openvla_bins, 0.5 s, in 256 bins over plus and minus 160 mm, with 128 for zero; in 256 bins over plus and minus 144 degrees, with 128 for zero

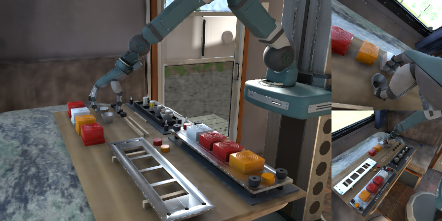R -197 -8 1032, 1 98 20, -100 2 -9, 51, tips 15 14 124, 24 80 125, 6 80 125. Base. Camera 681, 0 -95 -30

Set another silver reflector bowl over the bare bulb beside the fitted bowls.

129 131 129 128 128 128 135 128 128 128 128 128 128 128 128 128 128 128 128
